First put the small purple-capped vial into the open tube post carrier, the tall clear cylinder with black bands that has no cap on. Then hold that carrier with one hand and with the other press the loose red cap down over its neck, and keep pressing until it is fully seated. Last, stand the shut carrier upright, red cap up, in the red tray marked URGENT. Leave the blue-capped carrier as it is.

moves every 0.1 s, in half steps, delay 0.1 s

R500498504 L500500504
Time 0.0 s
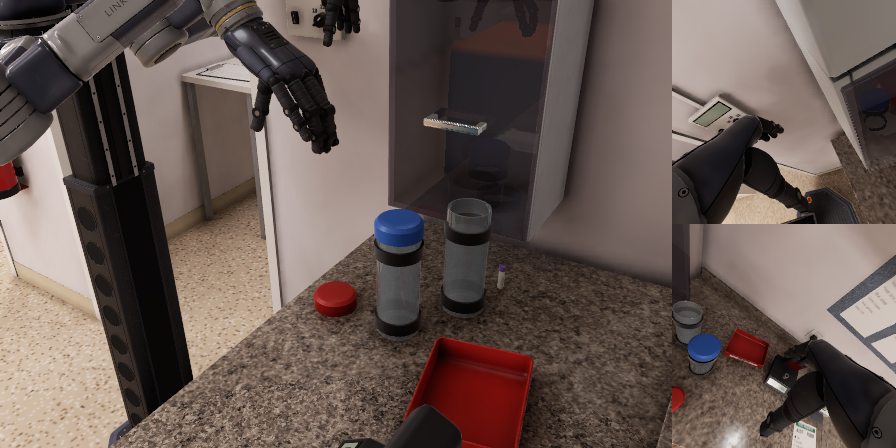C529 R483569436500600500582500443096t515488623i521606624m504606625r487607622l472604602e400555420 L500559535500600500460500409096t515512623i521394624m504394625r487393622l472396602e423550506

R500502504 L500502504
R498508504e500510500 L498508504e502510500
R498518504e500520500 L498518504e502520500
R500526504e502530500 L500526504e502526500
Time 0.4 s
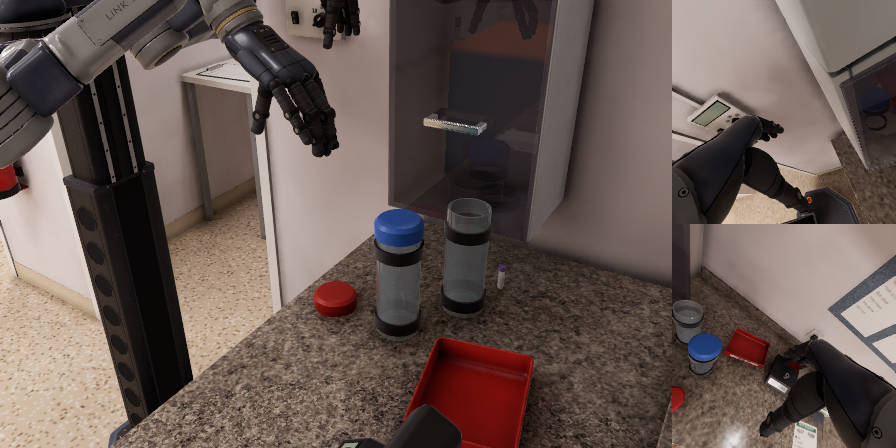C529 R483571437500600500582500443096t515488623i521606624m504606625r487607622l472604602e400556420 L500561535500600500460500408096t515512623i521394624m504394625r487393622l472396602e423551506

R500534502e502536500 L500534504e502534500
R500542502e502544500 L500544504e502544500
R500548504e502552500 L500552502e502552500
R498556504e500556500 L498558502e502556500
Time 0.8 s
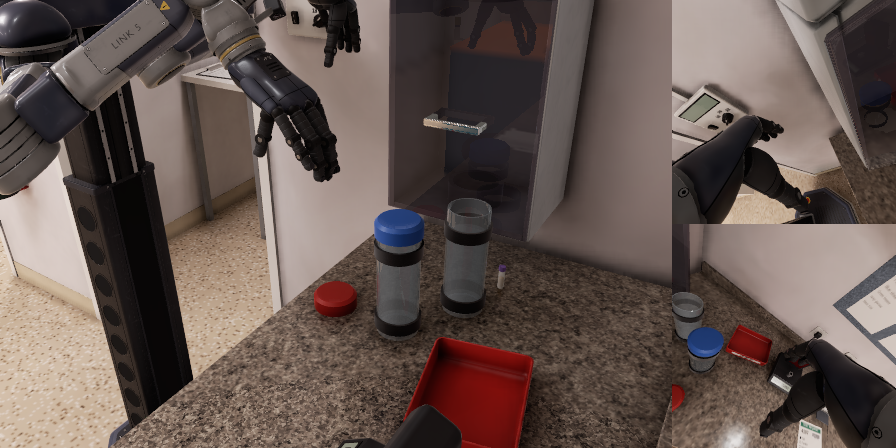C529 R483580436500600500582500443096t515488623i521606624m504606625r487607622l472604602e400564420 L500570535500600500460500409096t515512623i521394624m504394625r487393622l472396602e422558506

R498556504e498554500 L498556504e500554500
R498546504e500548500 L500548504e502548500
R500540504e502544500 L500542504e504544500
R500544504e502544500 L498544504e504546500
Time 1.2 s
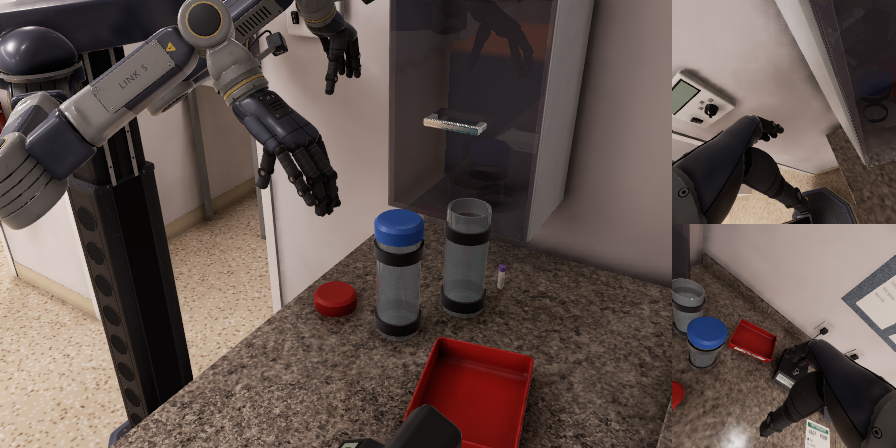C529 R483592436500600500582500443096t515488623i521606624m504606625r487607622l472604602e399576420 L500582535500600500460500409096t515512623i521394624m504394625r487393622l472396602e422570506

R500544504e500546500 L498544504e502546500
R498542502e502546500 L500544504e504544500
R498542502e502544500 L500542504e504544500
R500542504e502544500 L500542504e504544500
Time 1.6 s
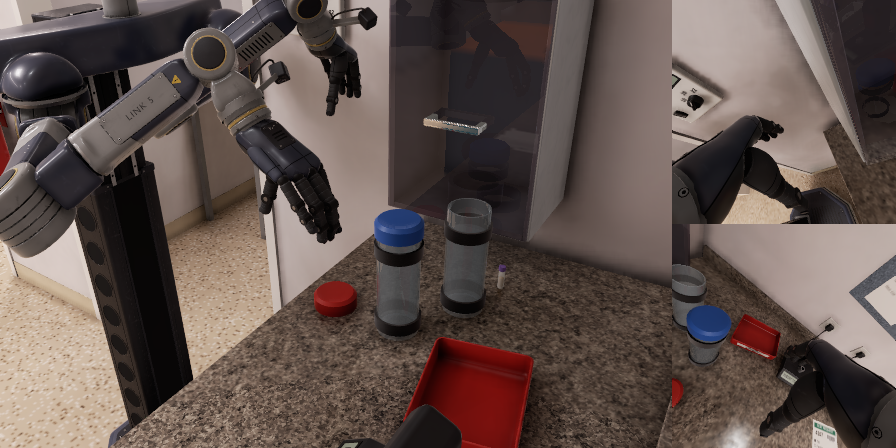C529 R483602436500600500582500443096t515488623i521606624m504606625r487607622l472604602e400586420 L500592535500600500460500409096t515512623i521394624m504394625r487393622l472396602e422580506

R500540504e502544500 L500542504e502544500
R500542504e502544500 L500544504e502544500
R500542504e500544500 L498544502e502544500
R498542504e500544500 L498544502e502544500
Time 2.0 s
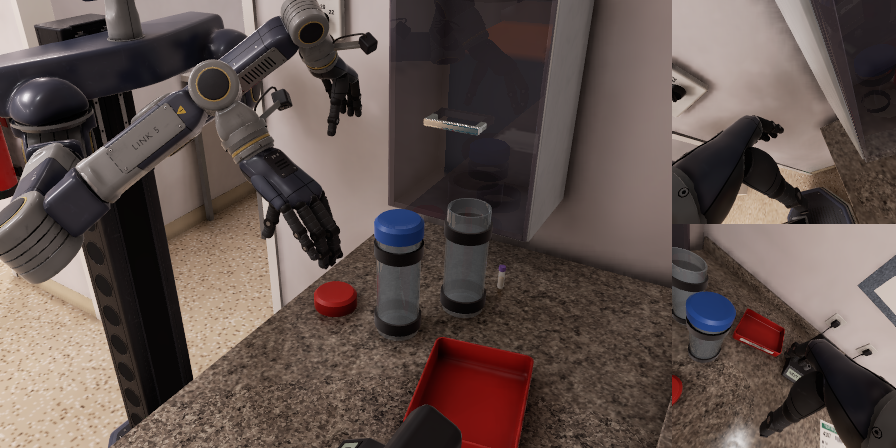C529 R483612437500600500582500443096t515488623i521606624m504606625r487607622l472604602e400596420 L500602535500600500460500409096t515512623i521394624m504394625r487393622l472396602e422590506

R498542502e502544500 L498542504e504544500
R500542502e502546500 L500542504e504544500
R500544504e502546500 L500544504e504544500
R500544504e502546500 L500544504e502544500
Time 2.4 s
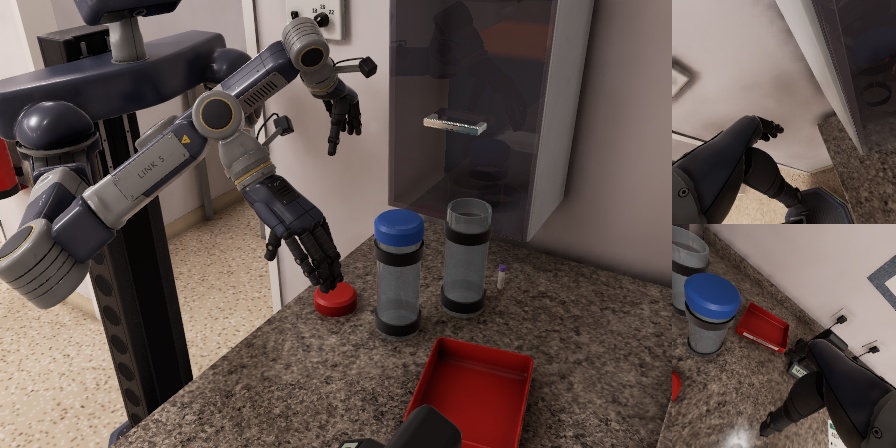C529 R483620436500600500582500443096t515488623i521606624m504606625r487607622l472604602e400605420 L500610535500600500460500409096t515512623i521394624m504394625r487393622l472396602e422600506

R498538502e502542500 L500540504e502542500
R498530502e502536500 L498532502e504536500
R500522504e502526500 L498522502e504526500
R500512504e502514498 L500512504e502512500
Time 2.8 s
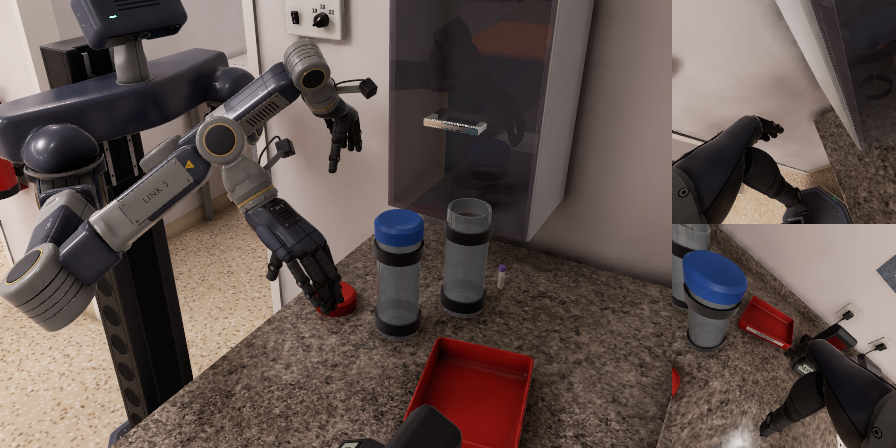C529 R483630436500600500582500443096t515488623i521606624m504606625r487607622l472604602e400615420 L500620535500600500460500409096t515512623i521394624m504394625r487393622l472396602e423609506

Re504506498 Le504506498
hold
hold
hold
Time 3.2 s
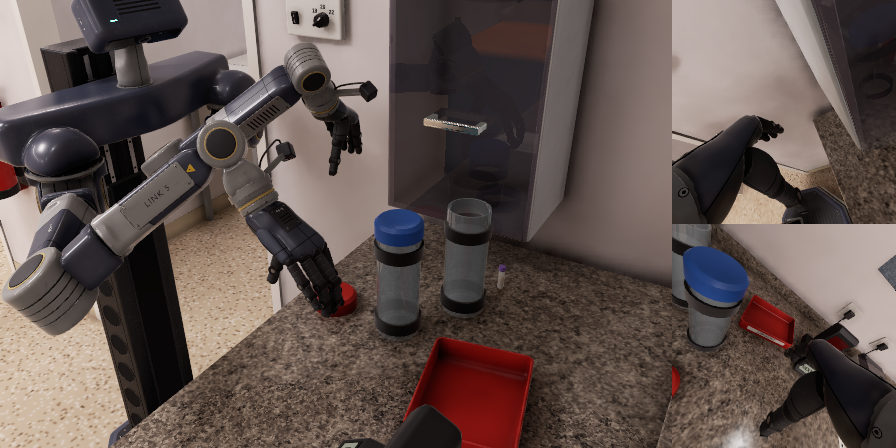C529 R483630437500600500582500443096t515488623i521606624m504606625r487607622l472604602e400616420 L500621535500600500460500409096t515512623i521394624m504394625r487393622l472396602e423611506

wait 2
Lr500504501
Li501500500m501500500r500524499l501512505
Li502500500m502500500r501557481l505543504
Li502500500r502559455l507562480
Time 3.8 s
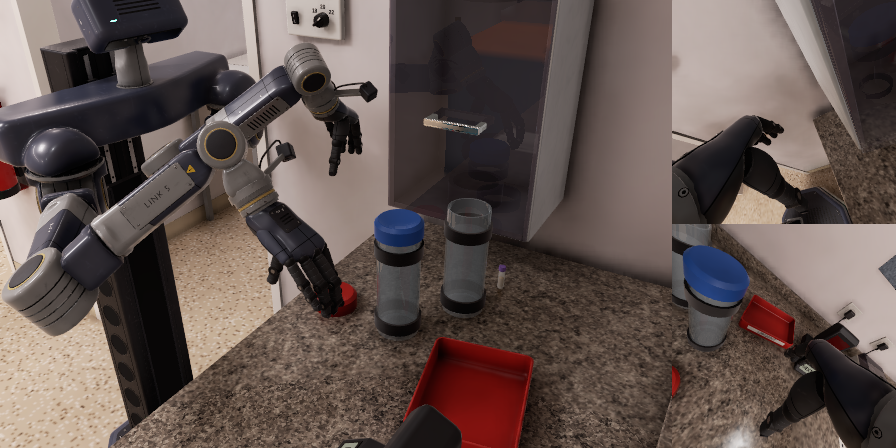C529 R483631437500600500582500443096t515488623i521606624m504606625r487607622l472604602e400616420 L500621535500600500460500409096t515512623i522395624m505394625r487411622l473404606e423611506

Lr502536451l505549456
Lr501510469l502520460
Ll500501478
Lr501500498l501500494
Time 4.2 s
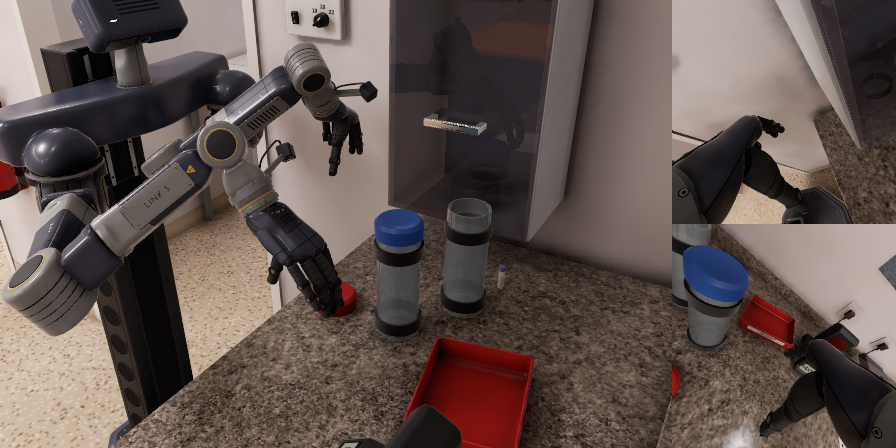C529 R483631437500600500582500443096t515488623i521606624m504606625r487607622l472604602e400617420 L500621535500600500460500409096t515512623i523394624m506394625r489460571l478462566e423611506

R502500506500502498500t500501500i500499500r500498500l500499501 L500494504500502500500t500495501i500509501m500506500r501500495l501500495
R506506512502506490500t500507502i500497501m500498500 L504478510498506498500t500488501i500515501m500512500e516500496
R512512520506512482500t500502501i500499501 L510460516498512496500t500488501i501514500m500512500l500499498e528500494
R516518524508516476500m500498500 L514448518498514494500t500487500i501511500m500512500e536496494
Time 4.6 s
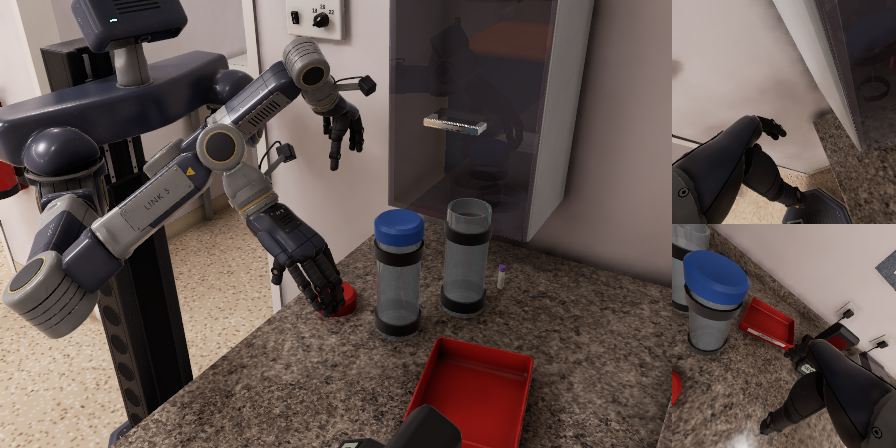C529 R484632438505600501580496440096t515492624i521604625m504605625r488605622l472603603e400618420 L501617536501600499457500410084t515504624i523407626m506403625r490460566l479461560e424611505

R518520528510518472500 L514446518498516494500t500488500i500512500m500512500e540494494
R518518528510518470500t500499500 L510456516498514496500t500487500i500513500m500512500e532490496
R516518530508518470500 L506470512498508496500t500488500i500512500m500512500e522492498
R516518532510518470500 L502486508t500489500i500512500m500512500e514500498
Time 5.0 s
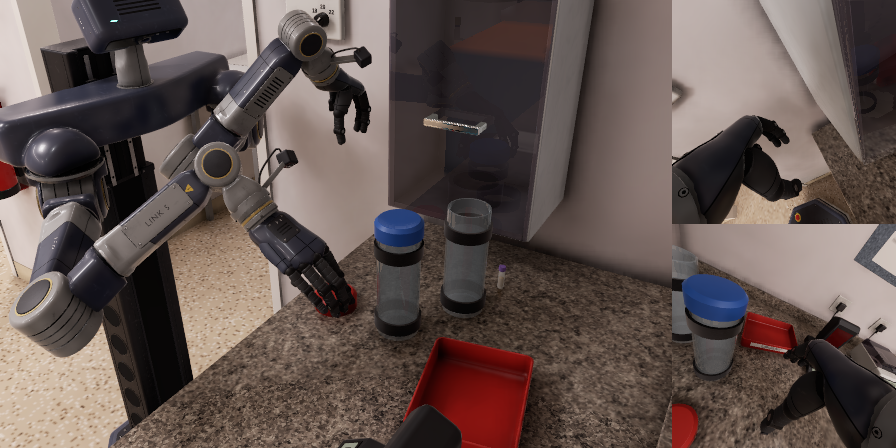C529 R489636444527596506569485429096t515490624i521602625m504604625r488605622l472603603e399626420 L504607539505600498447500415054t515488624i524422625m506418625r490460566l479461560e432609504

R516518532510518472500 L500496504500502500500t500490500i500505500m501512500
R516518532510518472500 Lt500491500i500505500m501505500
R516518534510518470500 Lt500497500m500505500
R516516536508518470500 Lt500497500
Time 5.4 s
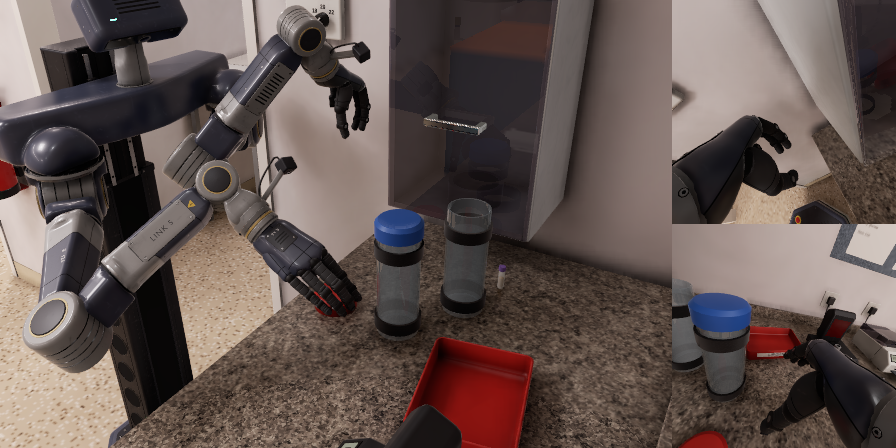C529 R493639449546588508556478420096t515490624i521602625m504604625r488605622l472603603e400636423 L504606539505600497446500416033t515478624i524430625m507430625r490460566l479461560e433609504

R514516536508518472500e518538518 Lt500497499i500502499m500503499
R512514538510518472500 Lt500499500i499500500m500501500
R512514538510518472500 Lt500499500i500499500
R512514540510518472500
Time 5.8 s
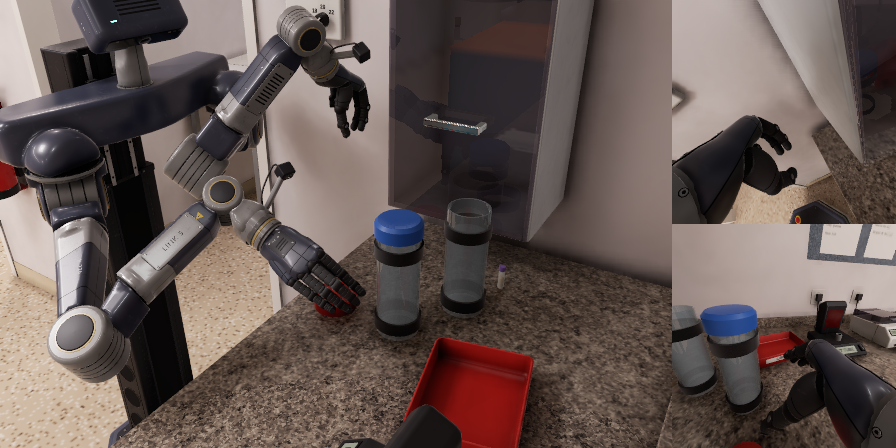C529 R498642458568573506537473411096t515490624i521602625m504604625r488605622l472603603e404645427 L504606539505600497446500416027t515474624i523433625m506432625r490460566l479461560e433609504

R512512540510518470500
R512510542510518470500e532532534
R510508544508520472500e538526536
R508508548508520472500e540526542
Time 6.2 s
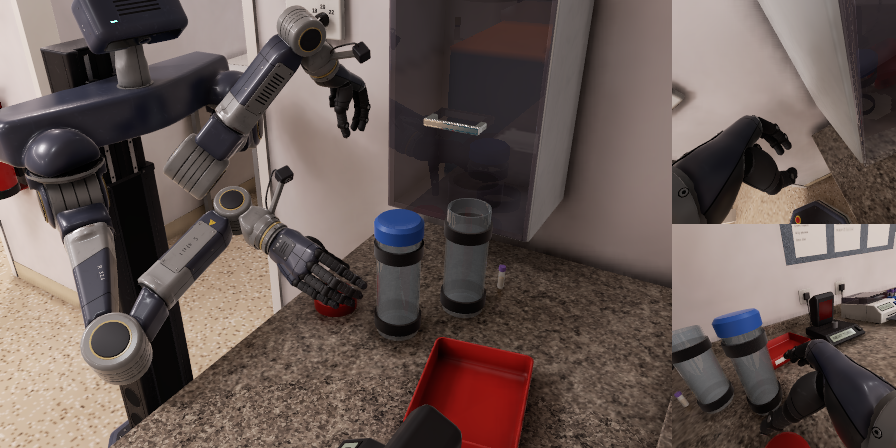C529 R501645466583556500518474405096t515490624i521602625m504604625r488605622l472603603e410654434 L504606539505600497446500416027t515474624i524432625m506432625r490460566l479461560e433609504

R506506550510518470500e538526546
R504502552510518470500e538528550
R504500552510518470500e536534562
R504500554510518470500e532540570
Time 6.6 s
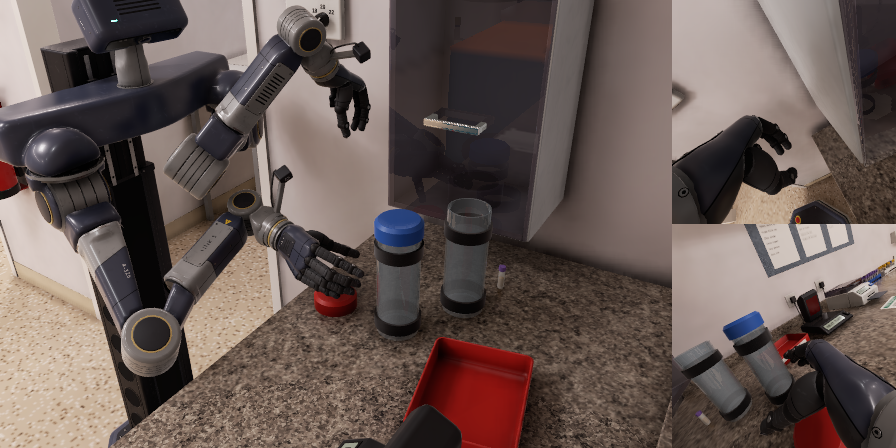C529 R503645477593536491498480402096t515490624i521602625m504604625r488605622l472603603e419660445 L504606539505600497446500416027t515474624i524432625m506432625r490460566l479461560e433609504

R506500554510518472500e530536576
R512500554508518472500e528528576
R522500552508518470500e528520578
R538500546510518470500e530514582
